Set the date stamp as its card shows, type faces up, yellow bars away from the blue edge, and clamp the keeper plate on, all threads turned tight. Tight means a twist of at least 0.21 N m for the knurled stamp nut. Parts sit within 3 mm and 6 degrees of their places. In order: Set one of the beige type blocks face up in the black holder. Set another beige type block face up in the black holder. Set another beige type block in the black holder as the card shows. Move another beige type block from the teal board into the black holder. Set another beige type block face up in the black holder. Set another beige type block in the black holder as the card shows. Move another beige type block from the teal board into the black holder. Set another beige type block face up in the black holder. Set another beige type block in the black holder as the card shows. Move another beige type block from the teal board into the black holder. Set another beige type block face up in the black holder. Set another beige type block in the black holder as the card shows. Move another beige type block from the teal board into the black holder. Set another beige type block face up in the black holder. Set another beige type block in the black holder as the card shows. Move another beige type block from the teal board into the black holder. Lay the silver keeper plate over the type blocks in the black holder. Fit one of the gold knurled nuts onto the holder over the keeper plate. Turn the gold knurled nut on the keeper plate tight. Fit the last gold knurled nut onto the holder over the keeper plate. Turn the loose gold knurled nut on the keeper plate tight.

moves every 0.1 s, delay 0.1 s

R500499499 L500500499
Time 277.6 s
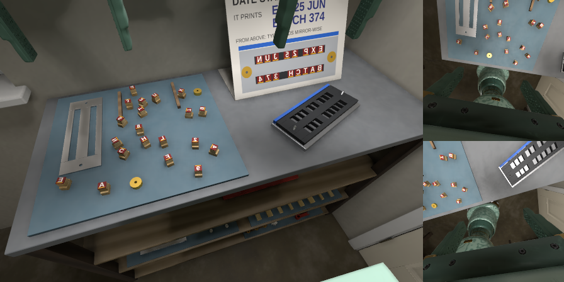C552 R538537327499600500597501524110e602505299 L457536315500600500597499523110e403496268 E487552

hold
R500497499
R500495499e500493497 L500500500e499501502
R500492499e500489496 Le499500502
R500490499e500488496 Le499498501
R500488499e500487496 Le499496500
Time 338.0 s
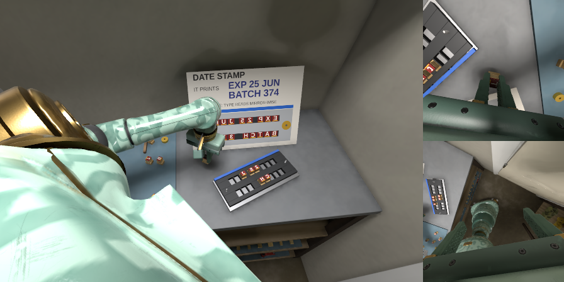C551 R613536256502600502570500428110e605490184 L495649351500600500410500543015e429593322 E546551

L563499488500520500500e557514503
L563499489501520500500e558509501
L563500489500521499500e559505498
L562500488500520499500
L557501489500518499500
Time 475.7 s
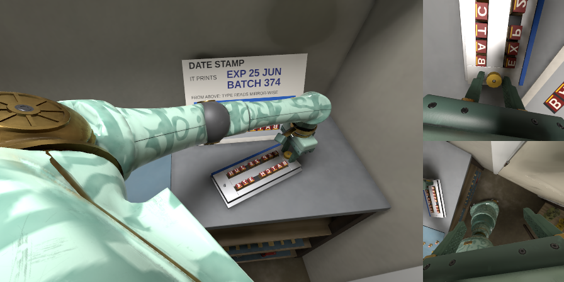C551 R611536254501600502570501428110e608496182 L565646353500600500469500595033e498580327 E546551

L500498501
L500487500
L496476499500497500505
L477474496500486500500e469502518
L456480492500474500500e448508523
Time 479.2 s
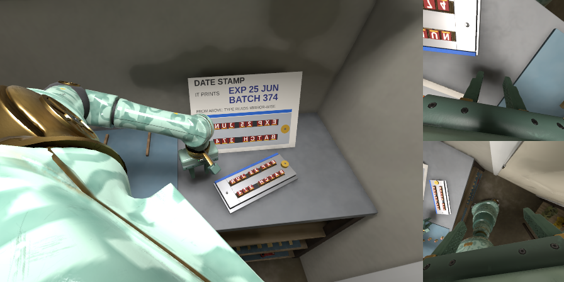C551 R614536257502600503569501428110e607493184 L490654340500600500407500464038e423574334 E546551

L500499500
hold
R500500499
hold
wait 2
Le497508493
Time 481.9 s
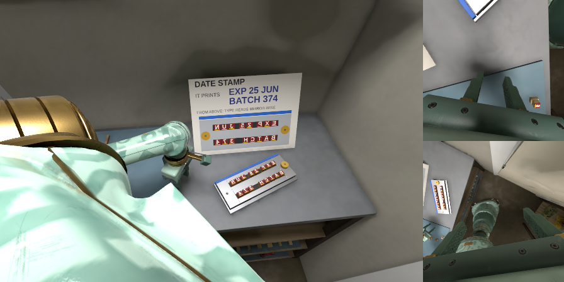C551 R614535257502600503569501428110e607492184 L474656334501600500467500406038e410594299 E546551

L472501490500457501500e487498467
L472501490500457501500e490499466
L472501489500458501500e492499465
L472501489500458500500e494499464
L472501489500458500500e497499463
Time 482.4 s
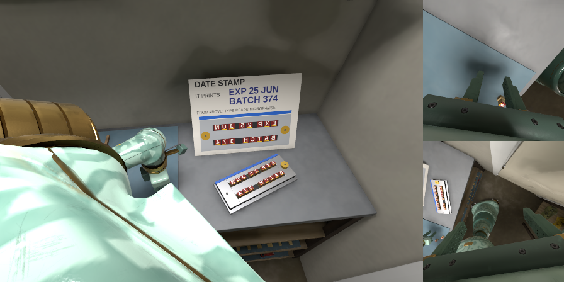C551 R614535257502600503569501428110e607492184 L460657328500600500544500410038e404593282 E546551

L472501489500457501500e500500464
L473501490500457501500e503500465
L473502490500457501500e505500466
L472501489500458501500e507500467
L472501489500458500500
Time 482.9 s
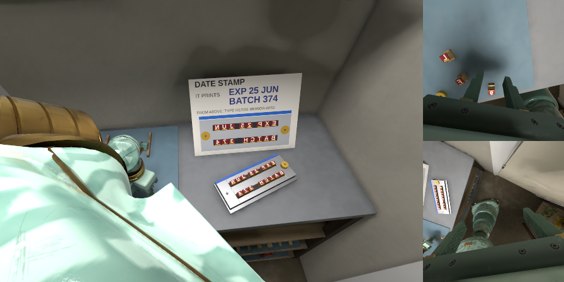C551 R614535257502600503569501428110e607492184 L446657323501600500592499460038e404593263 E546551

L473501489500458500500
L473501490500457501500
L472501489500457501500
L472501489500458501500e514502477
L472501489500458501500
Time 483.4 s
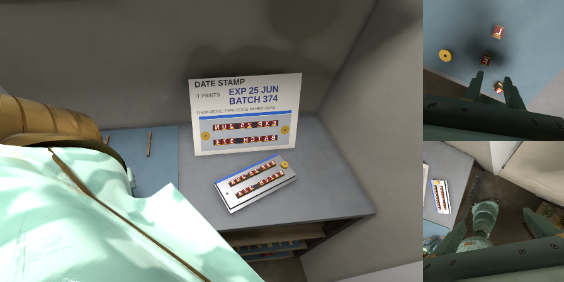C551 R614535257502600503569501428110e607492184 L432658318501600500593500537038e409592248 E546551

L473501490500458500500
L473502490500457500500
L473502490500457501500
L473502490500458501500e513504490
L475502490500462501500e512504492
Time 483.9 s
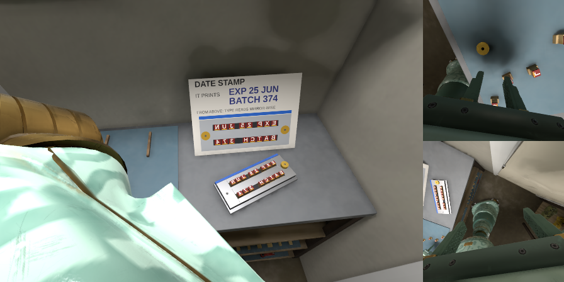C551 R614535257502600503569501428110e607492184 L416659312501600500532500595038e415593240 E546551

L478503491500467501500e510503495
L483504494500474501500
L489504496500482500500
L494503498500491500500
hold
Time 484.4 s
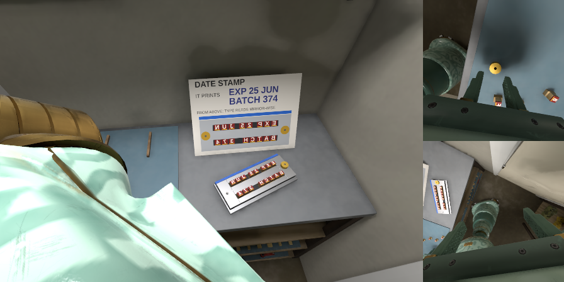C551 R614535257502600503569501428110e607492184 L405661308501600500478500597038e420595237 E546551

hold
L500499500
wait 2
L500503500
L500506501500501500500
L499510501
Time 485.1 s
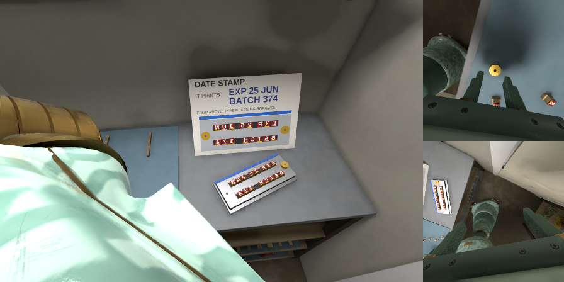C551 R614535257502600503569501428110e607492184 L405661307501600500476500597038e420595237 E546551

L499512502
L500515501
L500516500500501501500
L500515500
L500513500
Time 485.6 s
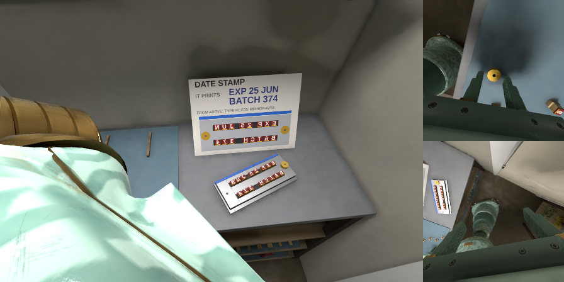C551 R614535257502600503569501428110e607492184 L405668308500600500477500597038e422597239 E546551

L500509500
L500505500500500500462
hold
hold
hold
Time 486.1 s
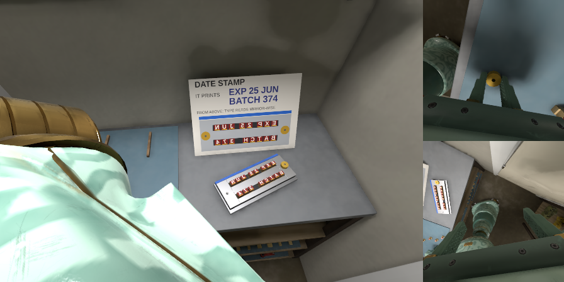C551 R614535257502600503569501428110e607492184 L405672308500600500477500597026e423599240 E546551

L500498500
L500486500
L503473500500501500500
L517464503500505499500
L535464507500510499500
L551474510500514500500e505505501
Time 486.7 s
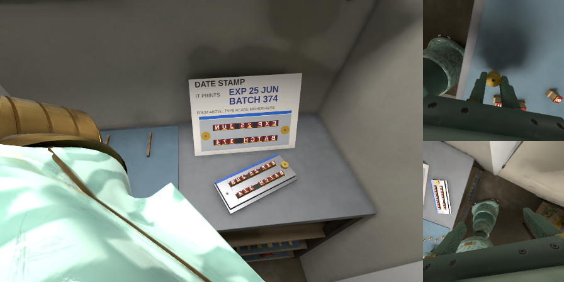C551 R614535257502600503569501428110e607492184 L409661309500600500482500598026e421596238 E546551

L562487512500517500500
L566496513500518499500
L566499513500519499500
L566499512500519499500
L566499512500518499500
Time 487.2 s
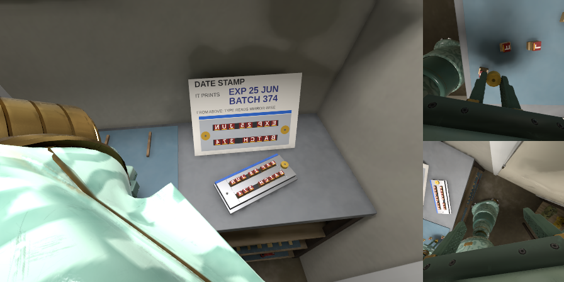C551 R614535257502600503569501428110e607492184 L442655315500600500514500599026e426602243 E546551

L566500512500518499500
L566500512500519500500
L565499512500519500500
L565499512500518499500
L566500512500518499500e537512531
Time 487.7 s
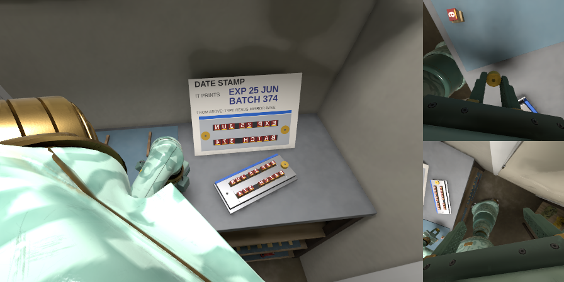C551 R614535257502600503569500428110e607492184 L473655321500600500543500590026e441612256 E546551

L565499512500518500500e536508532
L559499511500517500500e534505530
L552499509500515499500e530502526
L539500507500511499500
L527500505500508499500
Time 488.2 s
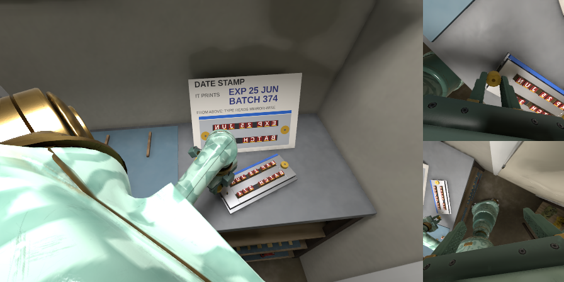C551 R614535257502600503569500428110e606492184 L505655327499600500569500573026e460616272 E546551

L514501502
hold
hold
hold
L501511499
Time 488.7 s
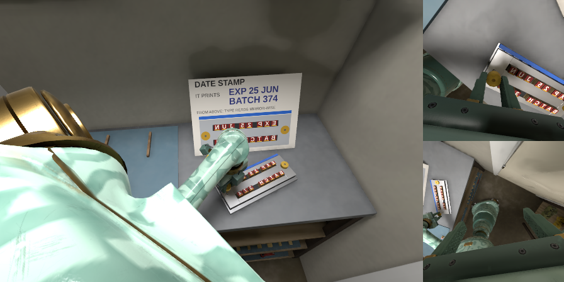C551 R614535257502600503569501428110e607492184 L513656328500600500574500568026e464616276 E546551

L503521498
L502519498
L500511499
L500506499
L500504500
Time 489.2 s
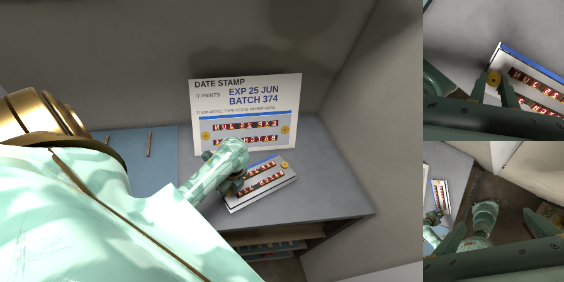C551 R614535257502600503569501428110e607492184 L513663328500600500574500568026e461616278 E546551

L500504500
L499504500
hold
hold
hold
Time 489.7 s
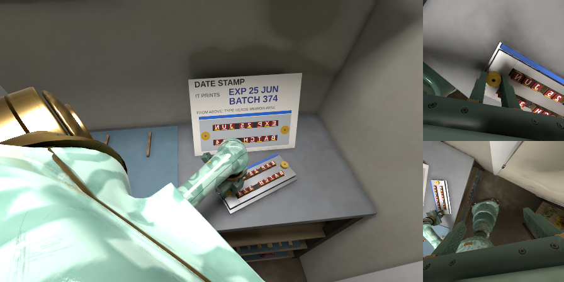C551 R614535257502600503569501428110e607492184 L513665328500600500574500568026e460616278 E546551

L500500500500523500500e487499515
L500500499500545500500
L500500500500554500500
L500500499500555500500
L500500499499555500500
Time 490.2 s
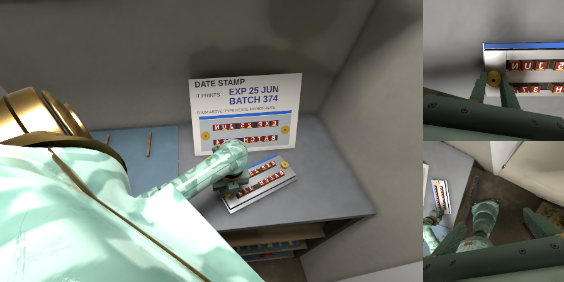C551 R614535257502600503569501428110e607492184 L513665328500600500599500513025e453615286 E546551

L500500499499555500500
L500500499499555500500
L500500499500547500510
L500500499500508500508
L499499501500465500500
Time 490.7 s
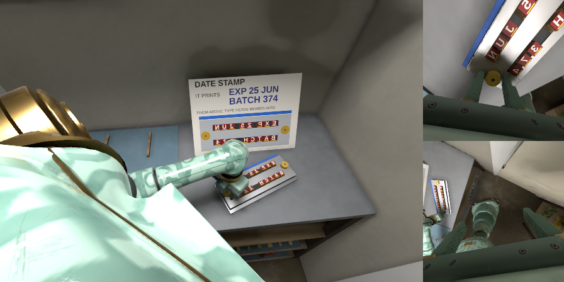C551 R614535257502600503569501428110e607492184 L513665327500600501573500431035e446611300 E546551

L499499500500443500500
L500499500500439500500
L500499500500438500500
L500500500500439500500e521507469
L499500500501439501500
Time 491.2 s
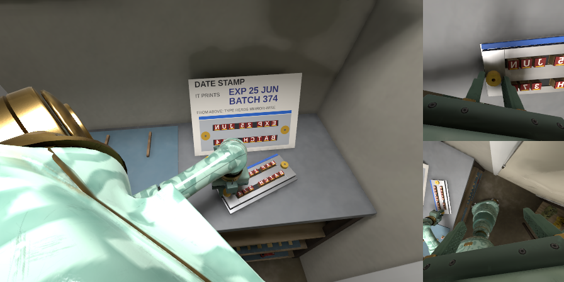C551 R614535257502600503569501428110e607492184 L513665328501600499596500526033e452615288 E546551

L500499500501439501500
L500499499501439501500e527501471
L500500499501443500500e517500483
L500500500501464500500
L499500501500486500500
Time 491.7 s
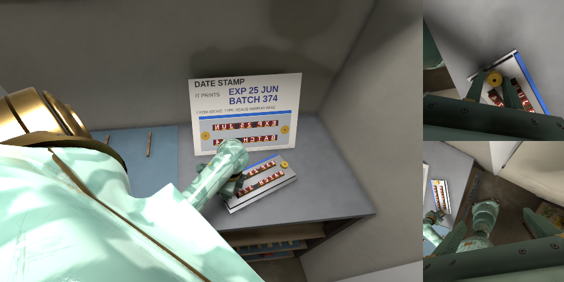C551 R614535257502600503569501428110e606492184 L513665328500600500525500597033e464616274 E546551

hold
L500499500
L500499500500505500467
L500499500500525500500e493500506
L500500500500548500500
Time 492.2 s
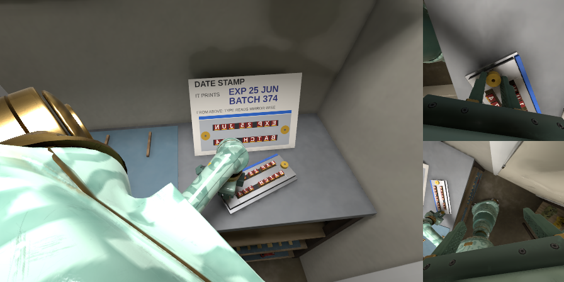C551 R614535257502600503569501428110e606492184 L513665328500600500525500597027e466616273 E546551

L500500500500559500500
L500500500500561500500
L500500500500561500500e472496534
L500500500500562500500
L500500500500562500500
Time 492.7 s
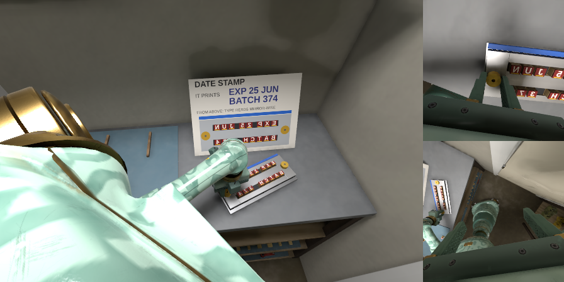C551 R614535257502600503569501428110e607492184 L513665328500600500597500524027e454616285 E546551

L500500500500561500500
L499500500499561500500
L499500500499553500510
L499500500500512500506
L499500500500467500500
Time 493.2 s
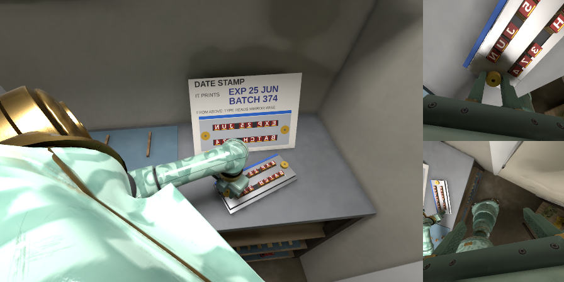C551 R614535257502600503569501428110e606492184 L513665328500600500573500432037e445610302 E546551

L500500499500443500500
L501499499500438500500
L500499499500438500500
L500500500501439500500
L499500500501439501500
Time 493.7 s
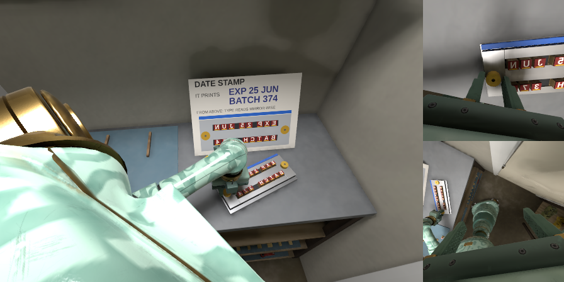C551 R614535257502600503569501428110e607492184 L513665328501600499596500526033e452615289 E546551

L500499500501439501500
L500499500501439500500e528501470
L500500500501443500500e518499481
L500500500500464500500e507499493
L500500500500487500500
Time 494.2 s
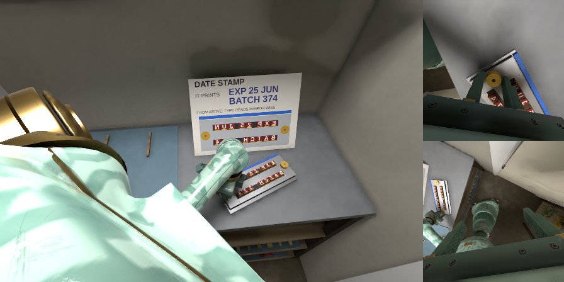C551 R614535257502600503569501428110e606492184 L513665328500600500525500597033e464616274 E546551

hold
L500499500
L500499500500504500467
L500499500500525500500e496501504
L500500500500547500500
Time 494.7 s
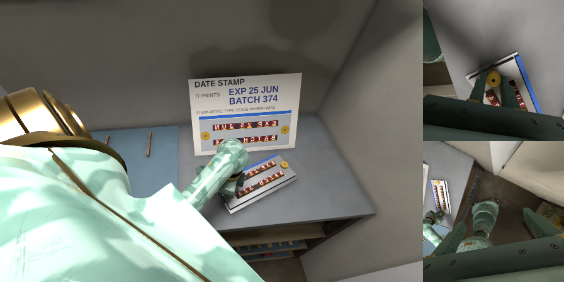C551 R614535257502600503569501428110e607492184 L513665328500600500526500597026e465616274 E546551

L500500500500559500500
L500500500500561500500e472497532
L500500500500561500500
L500500500500561500500
L500500500500561500500
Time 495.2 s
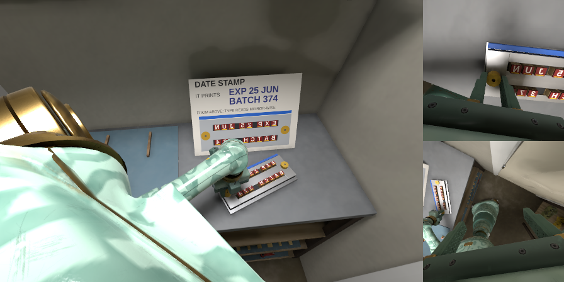C551 R614535257502600503569501428110e607492184 L514665327500600500597500524025e454615286 E546551

L500500500500561500500
L500500500499561500500
L500500500499554500510
L500500500500512500508
L500500500500467500500
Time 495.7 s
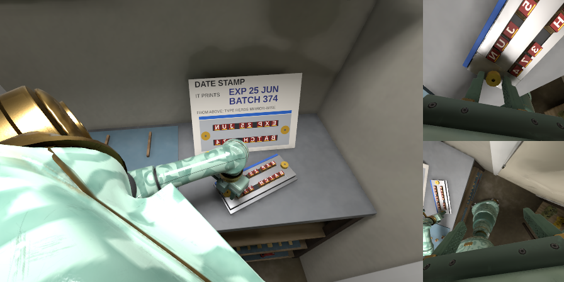C551 R614535257502600503569501428110e607492184 L513665328500600500573500431035e446610302 E546551

L500500499500443500500
L499499500501438500500
L499499500501438500500
L500499500500439500500
L500500499500439500500
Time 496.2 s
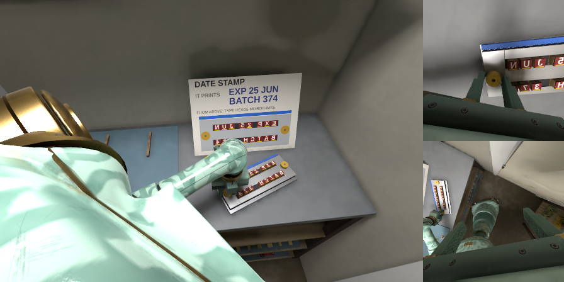C551 R614535257502600503569501428110e607492184 L513665328501600500596499526033e451615289 E546551

L500500500501439501500e526504469
L500500500501439501500
L500500500500443501500e519500480
L500499499500464500500
L500499501501487500500
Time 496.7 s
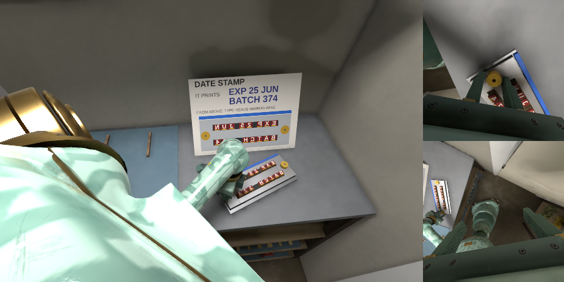C551 R614535257502600503569501428110e606492184 L513665328500600499525501597033e464616274 E546551

L500500500501498500500
hold
L500499500500504500467
L500499500500525500500e494500506
L500499500500548500500
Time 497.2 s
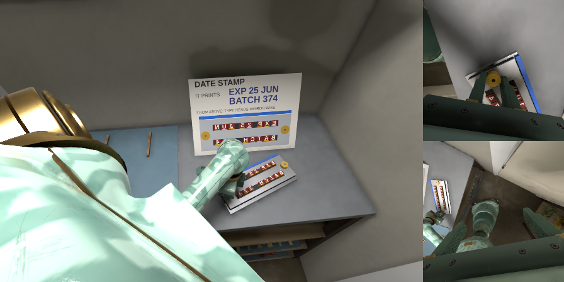C551 R614535257502600503569501428110e606492184 L513665327500600500525500597027e465616274 E546551

L500499500500559500500
L500500500500561500500e473498533
L500500500500562500500
L500500500500562500500
L500500500499561500500
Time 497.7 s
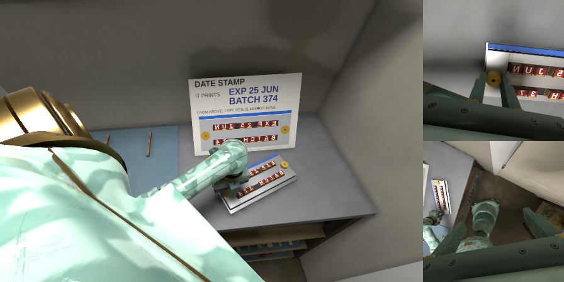C551 R614535257502600503569501428110e607492184 L513665327500600500597500524027e453615286 E546551

L500500500499561500500
L500500500500561500500
L500500500500553500510
L500500500500511500506
L500500500500466500500
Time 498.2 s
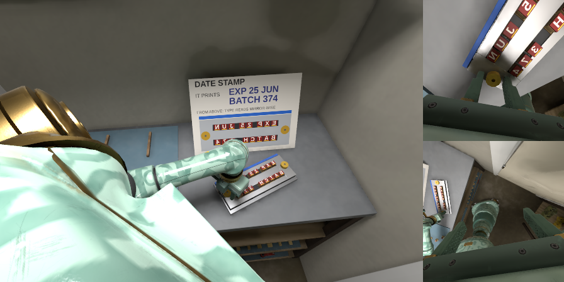C551 R614535257502600503569501428110e607492184 L513665327500600500575500434037e445610302 E546551

L500499499500443500500
L500499500500439500500
L499500500500439500500
L499500500500439501500
L500499500501439501500
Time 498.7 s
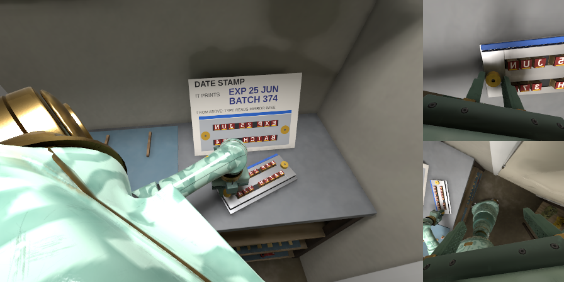C551 R614535257502600503569501428110e607492184 L513665328501600499597500526033e451614290 E546551

L500499500501439501500e525503468
L500499500501439500500
L500500499501443500500e523500475
L500500499501464501500
L500500500501486501500
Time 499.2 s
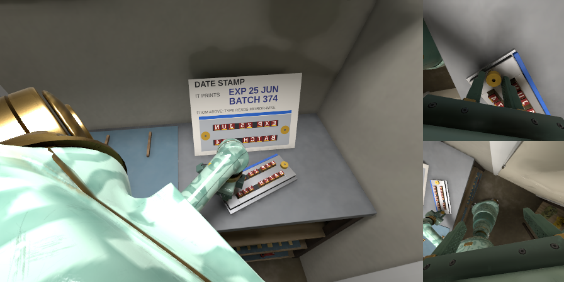C551 R614535257502600503569501428110e607492184 L513665327500600500525500597033e464616274 E546551

L500499501500498500500
Le497500503
hold
hold
L500500499500525500467e495500503
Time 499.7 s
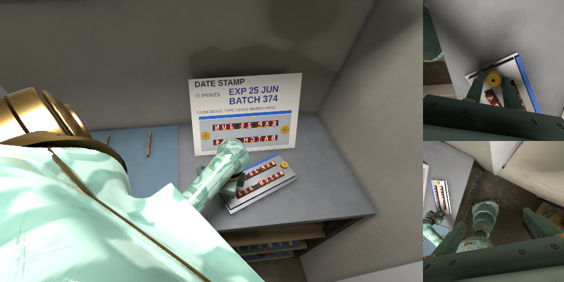C551 R614535257502600503569501428110e607492184 L513665328500600500520500598033e465616273 E546551

L500500499500550500500
L500500500500560500500
L500500500500561499500
L500500500500562499500e472496535
L500500500500562500500
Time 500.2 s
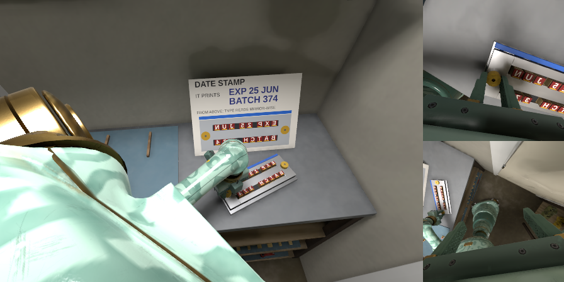C551 R614535257502600503569501428110e607492184 L514665327500600500584500555025e457616281 E546551

L500500500500561500500
L500500500500561500500
L500500500499561500500
L500500500499552500510
L500500500500512500508
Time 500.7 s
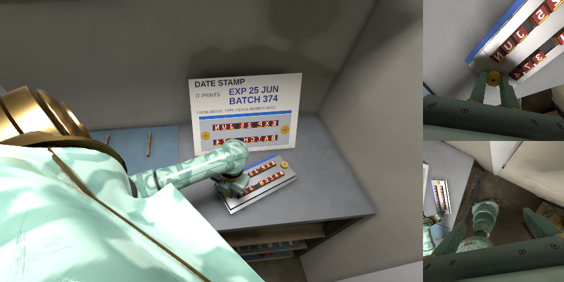C551 R614535257502600503569501428110e607492184 L513665327500600500580500440025e447611299 E546551

L500500500500467500500
L500500500500443500500
L500500500500438500500
L500500500500438500500
L500500500501438500500
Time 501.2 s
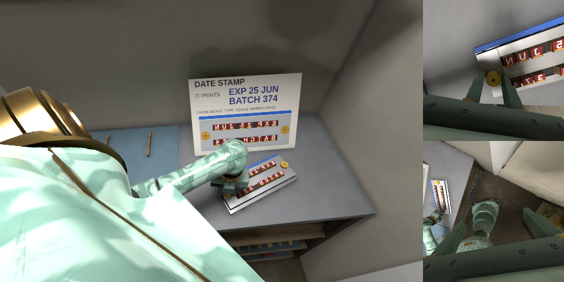C551 R614535257502600503569501428110e607492184 L513665327500600500600500504033e449614293 E546551

L500500500501439501500
L500499500500439501500e527503468
L500499500500439500500
L499500500501442500500e519500479
L499500499501463501500e507500491
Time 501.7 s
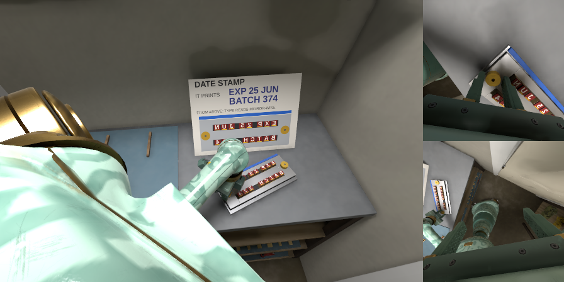C551 R614535257502600503569501428110e607492184 L513665328501600499550500586033e463616276 E546551

hold
hold
hold
L500500500500525500467e496500504
L500499500500550500500
